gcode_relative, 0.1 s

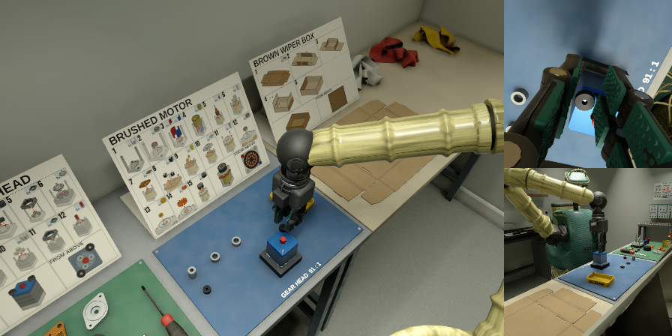R 569 -157 119, 1 0 -100, -94 -34 -1, 23. Camera 113 147 890, 61 -28 -74, -40 -92 1

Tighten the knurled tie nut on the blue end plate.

G91 G1 X3.1 Y2.7 Z0.5 A-0.2 B-0.2 C12.2 S23.5
